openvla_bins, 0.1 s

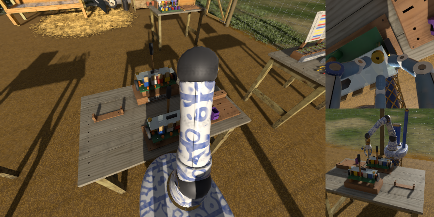R 172 -22 793, 0 64 77, 79 48 -39, 33, tips 0 -24 146, 22 11 146, -21 14 146. Base. Camera 785, 0 -64 -77

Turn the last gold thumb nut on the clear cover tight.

132 131 112 128 128 128 103 128 126 128 130 129 128 126 129 128 128 128 128
